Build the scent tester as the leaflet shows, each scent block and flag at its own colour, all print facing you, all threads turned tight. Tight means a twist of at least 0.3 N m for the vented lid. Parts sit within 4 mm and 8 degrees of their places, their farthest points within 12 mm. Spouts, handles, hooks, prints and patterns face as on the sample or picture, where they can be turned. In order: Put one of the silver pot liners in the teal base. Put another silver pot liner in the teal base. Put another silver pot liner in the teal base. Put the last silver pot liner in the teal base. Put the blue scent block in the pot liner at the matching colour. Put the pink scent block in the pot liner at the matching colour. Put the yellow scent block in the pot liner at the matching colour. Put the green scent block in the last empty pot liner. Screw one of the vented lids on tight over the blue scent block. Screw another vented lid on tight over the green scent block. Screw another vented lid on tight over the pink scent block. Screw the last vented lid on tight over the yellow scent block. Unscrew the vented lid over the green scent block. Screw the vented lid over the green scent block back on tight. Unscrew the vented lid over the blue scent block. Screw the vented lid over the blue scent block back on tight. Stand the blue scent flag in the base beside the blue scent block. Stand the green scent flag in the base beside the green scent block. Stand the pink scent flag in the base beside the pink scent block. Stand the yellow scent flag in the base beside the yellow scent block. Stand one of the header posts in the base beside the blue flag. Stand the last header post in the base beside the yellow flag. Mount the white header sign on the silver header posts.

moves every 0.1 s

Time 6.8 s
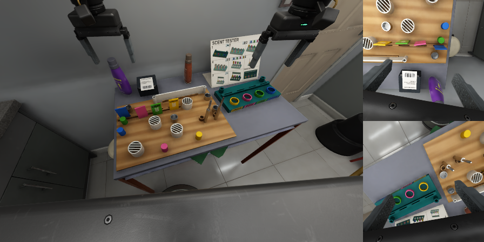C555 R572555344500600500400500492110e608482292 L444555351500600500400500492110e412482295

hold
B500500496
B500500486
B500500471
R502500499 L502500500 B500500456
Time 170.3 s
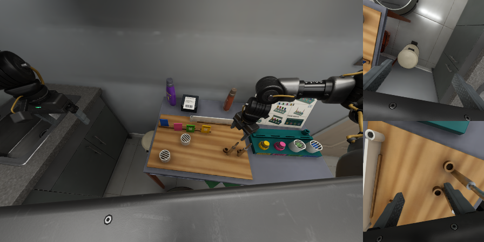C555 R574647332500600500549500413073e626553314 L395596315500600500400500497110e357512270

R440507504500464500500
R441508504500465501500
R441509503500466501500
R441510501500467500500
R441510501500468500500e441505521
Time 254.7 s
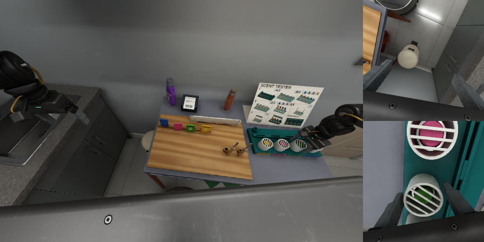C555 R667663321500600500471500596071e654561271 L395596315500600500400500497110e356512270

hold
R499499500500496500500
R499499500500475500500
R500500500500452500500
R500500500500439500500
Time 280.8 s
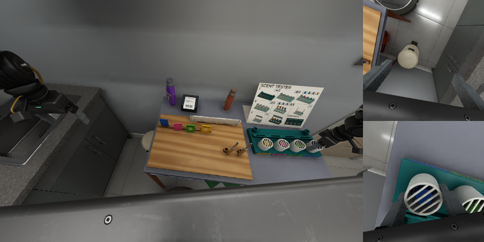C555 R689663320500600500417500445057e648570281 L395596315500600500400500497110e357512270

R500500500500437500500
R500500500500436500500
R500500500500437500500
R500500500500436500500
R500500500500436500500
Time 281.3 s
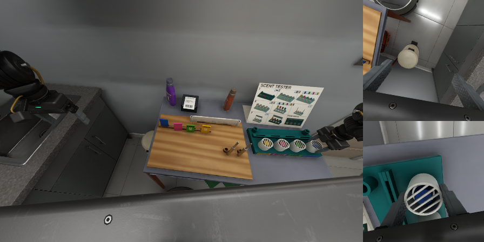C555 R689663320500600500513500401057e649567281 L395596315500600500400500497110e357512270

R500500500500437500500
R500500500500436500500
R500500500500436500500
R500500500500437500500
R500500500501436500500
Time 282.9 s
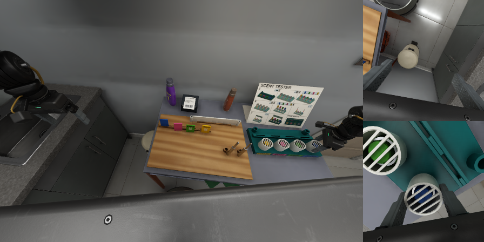C555 R689663320500600500551500586057e650561281 L395596315500600500400500497110e357512270

hold
hold
R500499500501514500500
R500499500500538500500e500499500
R500500499500556500500
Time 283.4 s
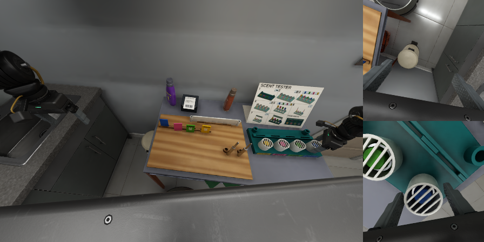C555 R689663320500600500569500573071e650561281 L395596315500600500400500497110e356512270

R500500500500563500500
R501499499500564500500
R500499500500563500500
R500500500500564500500
R500500500500563500500
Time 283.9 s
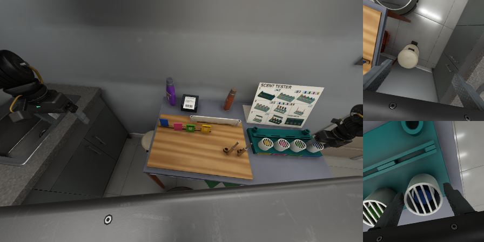C555 R689662320500600500596500470071e650563280 L395595315500600500400500497110e356512270

R500500500500564500500
R500500500500563500500
R500500500500563500500
R500500500500563500500
R500500500500564500500
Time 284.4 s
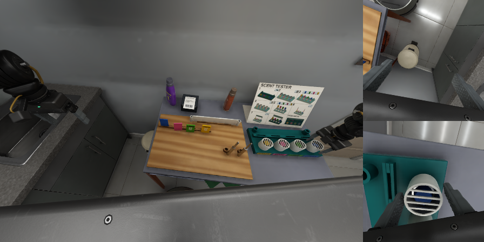C555 R689662320500600500514500401071e649567280 L395595315500600500400500497110e357512270

R499500500500563500500
R499499500500563500500
R500499500500563500500
R500500500500563500500
R500500500500564500500
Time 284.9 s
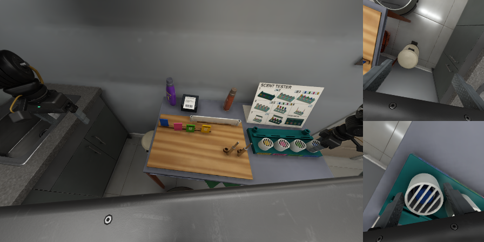C555 R689662320500600500418500443071e649570281 L395595315500600500400500497110e357512270

R500500500500564500500
R499500499500564501500
R499500500501563500500
R500499500500563500500
R501499499500549500460
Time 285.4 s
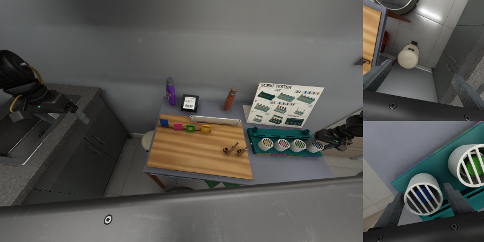C555 R689662320500600500413500549071e648573281 L395595315500600500400500497110e357512270

R499500500500526501460
R500500500500508500460
R500500500500501500490
R500500500500486500490
R500501500500462500490
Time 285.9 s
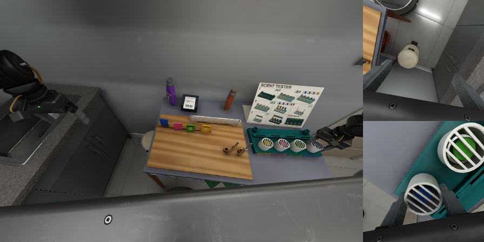C555 R689662320500600500423500564057e647573282 L395595315500600500400500497110e357512270

R500501500500443500500
R500501500500436500500
R500501500500436500500
R500501500500437499500
R500501500500437499500e504492495
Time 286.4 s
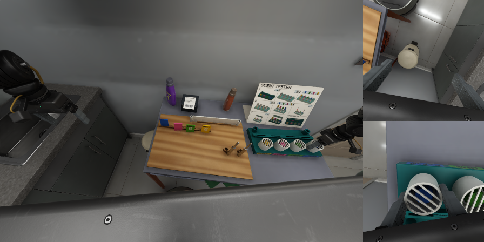C555 R689662320500600500407500464057e648571281 L395595315500600500400500497110e357512270

R500501500500437500500
R500501500500437500500
R500501500501436500500
R500501500501435500500
R500501500501437500500
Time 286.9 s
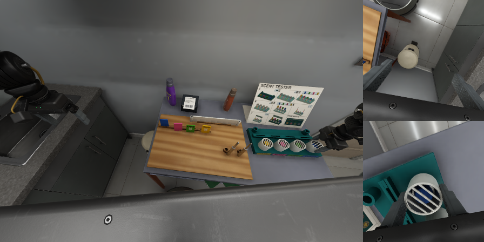C555 R689662320500600500490500400057e649568281 L395596315500600500400500497110e357512270

R500501500501436500500
R500501500501436500500
R500501500501435500500
R500501500501437500500
R500501500501437500500
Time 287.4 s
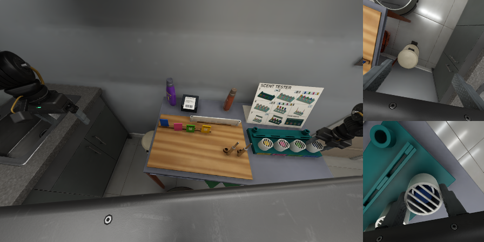C555 R689662320500600500586500448057e650565281 L395596315500600500400500497110e357512270

R500501500501436500500e503491499
R500501500501436500500
R500501500501437500500
R500501500500437500500
R500501500500437500500
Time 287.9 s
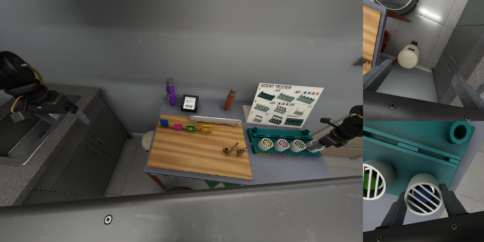C555 R689662320500600500584500554057e650561281 L395596315500600500400500497110e357512270

R500501500500449500500
R500501500500474500500
hold
hold
R500502500500500500514
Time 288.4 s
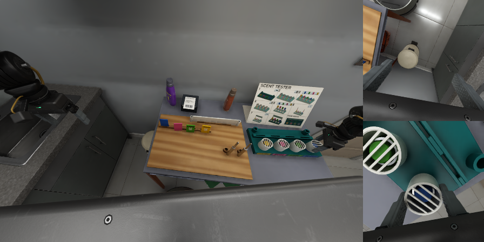C555 R689662320500600500551500586057e650560281 L395596315500600500400500497110e357512270

hold
hold
hold
R501499500500505500500
R500499500500525500500
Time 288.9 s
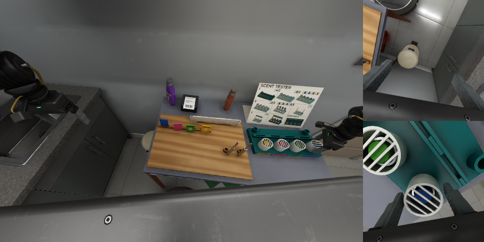C555 R689663320500600500553500585071e650560281 L395596315500600500400500497110e356512270

R500499500500547500500
R500499500500560500500
R500500500500563500500
R500500500500563500500
R500500500500563500500
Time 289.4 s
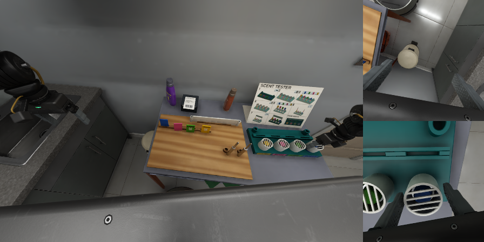C555 R689663320500600500600500505071e650563281 L395596315500600500400500497110e356512270

R500499500500562500500
R499500500500563500500
R500500500500563500500
R500500500500562500500e500502499
R500499499500563500500
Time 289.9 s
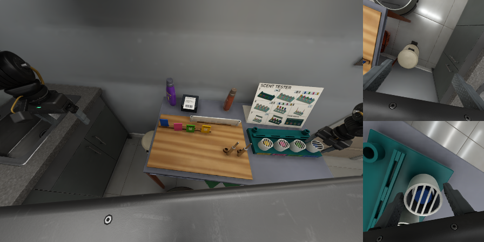C555 R689662320500600500550500413071e650566281 L395596315500600500400500497110e356512270

R499499500500563500500
R500499499500562500500
R500500500500563500500
R500500500500563500500
R500500500500559500460
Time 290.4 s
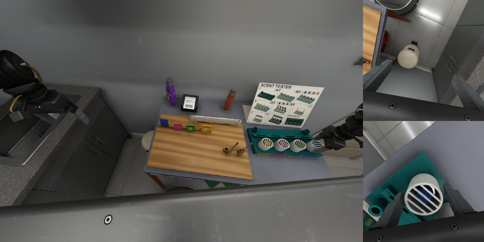C555 R689662320500600500445500417071e649568280 L395595315500600500400500497110e357512270

R499500500500538500460
R500500500500515500460
R500500500500502500460
R500500500500500500460
R500500500500500500490
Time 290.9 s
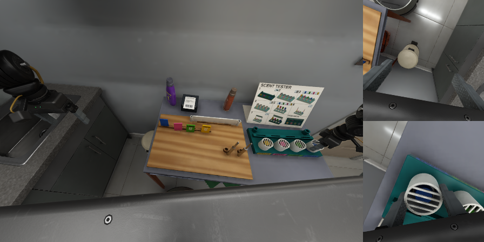C555 R689662320500600500420500440057e649569280 L395595315500600500400500497110e357512270

R500500500500495500490
R500500500500475500490
R500500500500452500500
R500500500500439500500
R500500500500437500500
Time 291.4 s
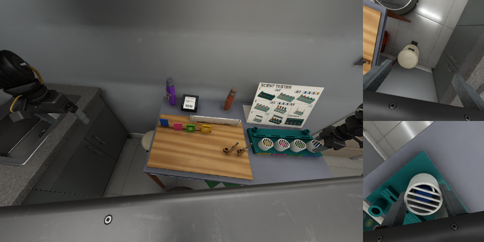C555 R689662320500600500463500407057e650568280 L395595315500600500400500497110e357512270

R500500500500437500500
R500500500500436500500
R500500500500436500500
R500500500500436500500
R500500500500437500500
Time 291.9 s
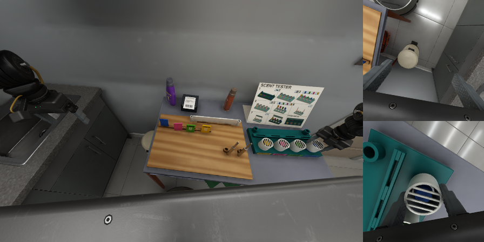C555 R689662320500600500567500426057e650565280 L395595315500600500400500497110e357512270

R500499500500437500500
R500499500500438500500
R500499500500438500500
R500499500500437500500e500490502
R500499500501439500500
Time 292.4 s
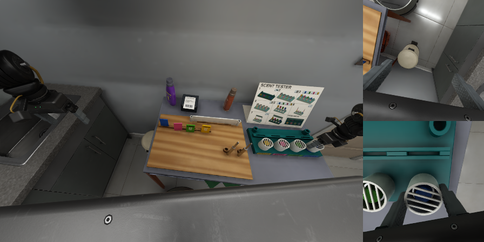C555 R689661320500600500596500528057e650562281 L395595315500600500400500497110e356512270

R500497500501455500500
R500494500500471500500
R500489500500481500500
R500485500500483500500
R500482499500484500500
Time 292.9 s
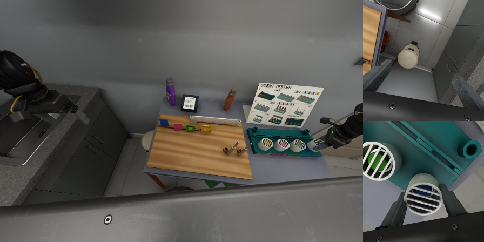C555 R689658320500600500567500574057e651557279 L395596315500600500400500497110e356512270

R500480499500486500500
R500482499500488500500
R499487500500491500500
R500493500500495500500
hold
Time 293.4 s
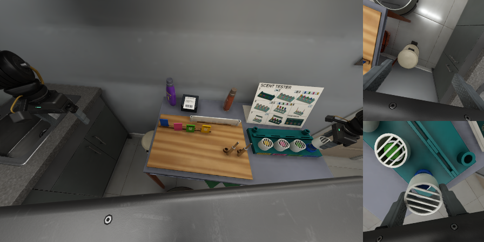C555 R689650320500600500552500586057e653553277 L395596315500600500400500497110e357512270

R500500500
hold
hold
R499507500
R499515500
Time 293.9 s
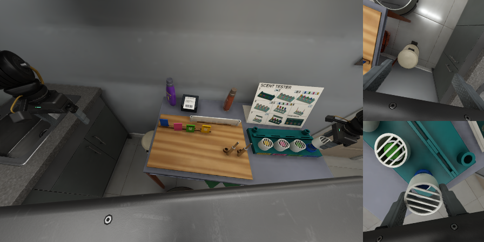C555 R689651320500600500552500586057e653554277 L395596315500600500400500497110e357512270

R500522501
R500523501
R500518500
R500511500
R500506500
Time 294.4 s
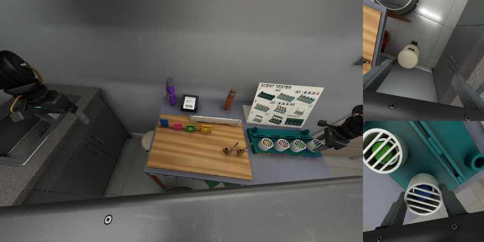C555 R689661320500600500552500586057e651559280 L395596315500600500400500497110e356512270

R500505500
hold
R500502500
hold
hold
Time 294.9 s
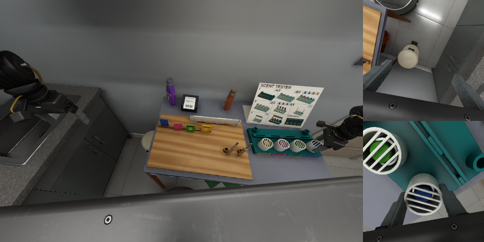C555 R689662320500600500552500586057e650560281 L395596315500600500400500497110e357512270

R500502501500524499500
R500502501500548499500
R500502501500561500500
R500502501500563500500
R500502501500563500500
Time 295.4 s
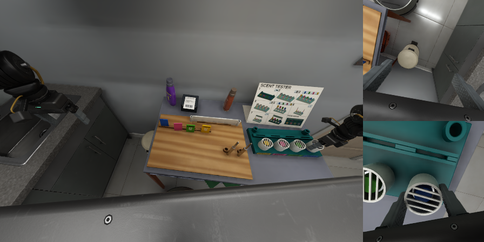C555 R689662320500600500596500527057e650562281 L395596315500600500400500497110e357512271

R500502501500562500500
R500502501500563500500
R500502501500562500500
R500502501500563500500
R500502501500563500500
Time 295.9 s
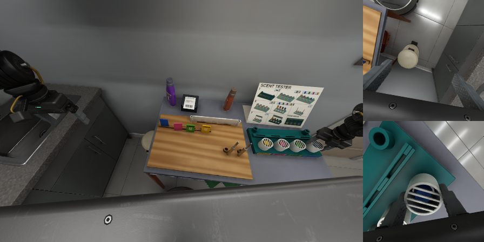C555 R689662320500600500569500428057e650565280 L395596315500600500400500497110e357512271

R500502501500563500500
R500502501500562500500
R500502501500562500500
R500502501500562501500
R500502501500563501500
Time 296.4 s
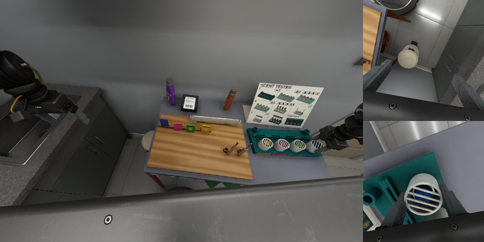C555 R689662320500600500468500405057e649568281 L395596315500600500400500497110e357512271

R500502501500563500500
R500502501501563500500
R500502501501563501500
R500502501501563501500
R500502501501563500500
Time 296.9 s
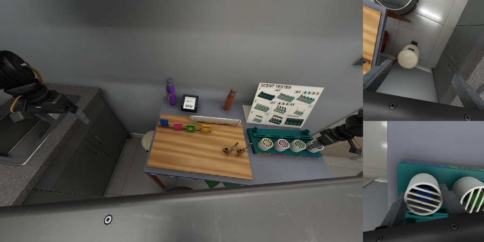C555 R689662320500600500401500484057e648572282 L395596315500600500400500497110e357512270

R500502501501563500500
R500502501501563500500
R500502501501562500500
R500502501501563500500
R500502501501563500500
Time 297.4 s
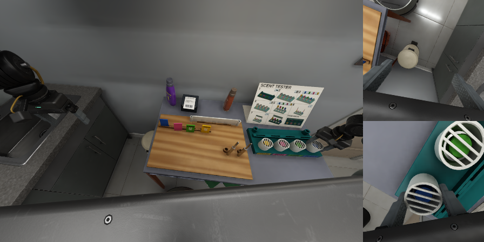C555 R689662320500600499440501580057e647574283 L395596315500600500400500497110e356512270

R500502501501559500500
R500502501501539500500
hold
hold
hold
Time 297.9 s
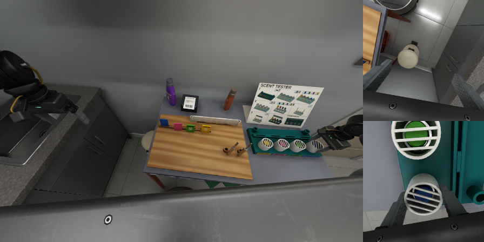C555 R689662320500600500492500600057e646575283 L395596315500600500400500497110e357512270

R500502501501500500514
hold
hold
hold
R500499500500487500500
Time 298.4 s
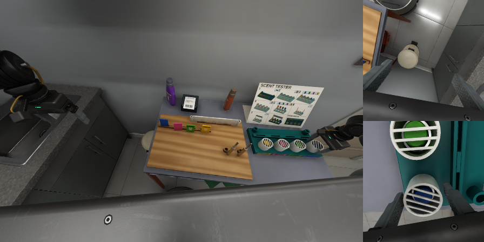C555 R689663320500600500491500600071e646575283 L395596315500600500400500497110e356512270

R500499500500463500500
R500499500500444499500
R500499500500437499500e505494494
R500500499500436500500
R500499500500437500500
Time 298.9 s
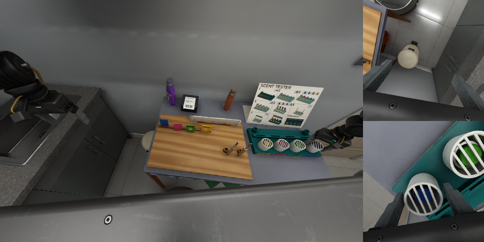C555 R689663320500600500412500547071e647573282 L395596315500600500400500497110e356512270

R499500500500437500500
R500500500500437500500
R500499500500436500500
R500499500500437499500
R500499500500437499500
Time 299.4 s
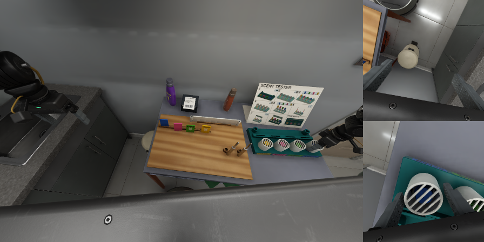C555 R689663320500600500419500441071e649570281 L395596315500600500400500497110e356512270

R500500500500436500500
R501500500500437500500
R500500500500437500500
R500499500500436500500
R500499500500437500500
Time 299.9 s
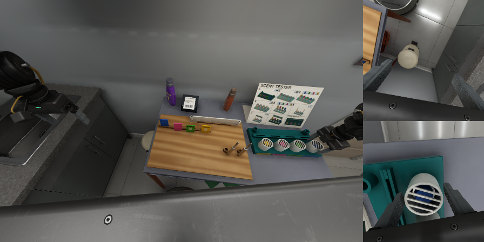C555 R689663320500600500517500401071e649568281 L395596315500600500400500497110e356512270

R500499500500437500500
R500500500500436499500
R500500500501436499500e504489497
R500500500500436500500
R500499499500450500460
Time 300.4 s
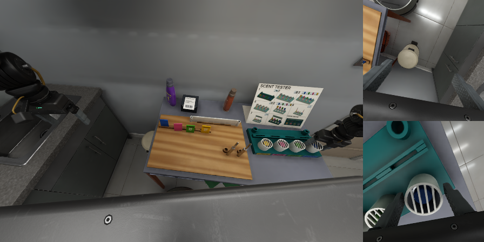C555 R689663320500600500596500472071e650564281 L395597315500600500400500497110e356512271

R500500500500473500460
R500500500500492500460
R500500501500500500490
R500500501500514500490
R500501501500538500490
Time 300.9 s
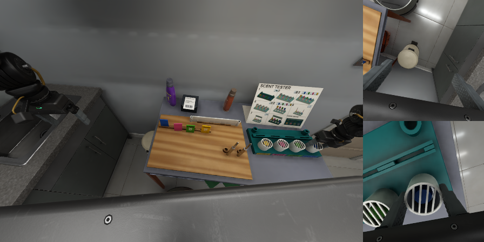C555 R689663320500600500596500473057e650564281 L395597315500600500400500497110e356512271

R500502500500556500500
R500502500500564500500
R500502500500564500500
R500502501500565500500
R500502501500564500500
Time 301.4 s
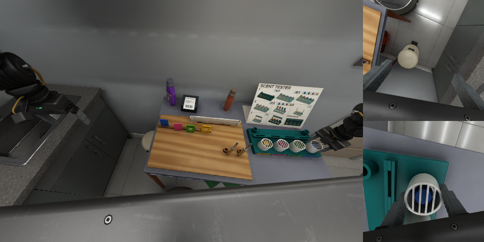C555 R689663320500600500520500402057e649568281 L395597315500600500400500497110e357512271

R500502501501565500500
R500502501501564500500
R500502501500565500500e499504500
R500502501501565500500
R500502501501565500500
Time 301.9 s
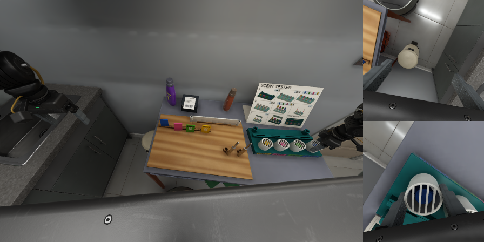C555 R689663320500600500420500440057e649569281 L395596315500600500400500497110e357512271

R500502501501565500500
R500502501501564500500
R500502501500564500500
R500502501500564500500
R500502501501564500500
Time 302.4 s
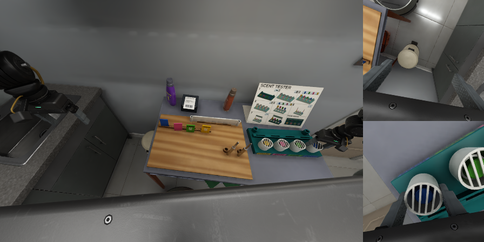C555 R689663320500600500411500546057e647573283 L395596315500600500400500497110e357512271

R500502501500564500500
R500502501500563500500
R500502501500564500500
R500502500500551500500
R500502500500527500500
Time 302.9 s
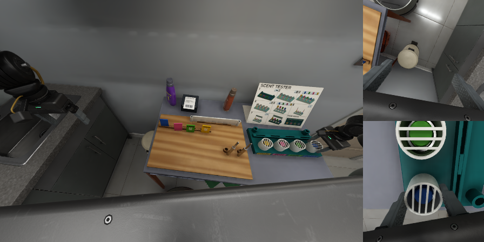C555 R689663320500600500490500600057e646575284 L395596315500600500400500497110e357512271

hold
hold
R500501501500500500514
hold
hold
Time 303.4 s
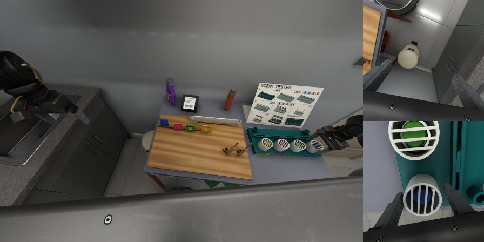C555 R689663320500600500493500600071e646575284 L395596315500600500400500497110e356512270

R500500499
R500500499500495500500
R500499499500475500500
R500500500500452500500
R500500500500439499500
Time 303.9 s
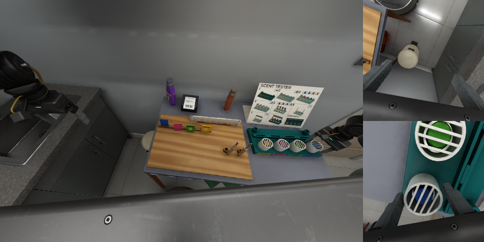C555 R689663320500600500451500587071e646574284 L395596315500600500400500497110e357512270

R499500500500436500500
R500499499500436500500
R500499500500436500500
R500499500500436500500
R499500501500436500500
